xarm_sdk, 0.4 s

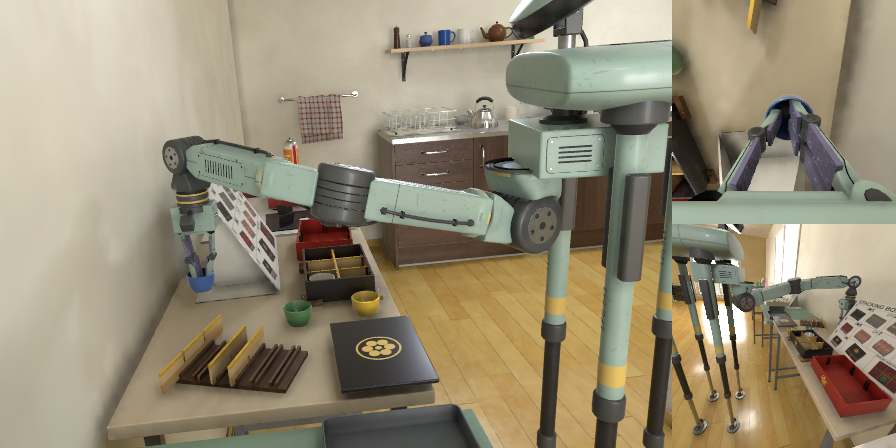R 859 -50 900, 1 0 -100, 100 9 1, 17. Base. Camera 506 981 1290, 6 -96 -28, -100 -5 -7
arm.set_servo_cartesian([858.7, -49.9, 899.7, 179.7, 0.1, 95.1])
arm.set_gripper_position(120)
base.move(0.0, 0.0, 0.0)

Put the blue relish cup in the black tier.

arm.set_servo_cartesian([762.0, -54.4, 914.9, 180.2, -0.1, 87.2])
arm.set_gripper_position(122)
base.move(-0.1, 0.0, 0.0)
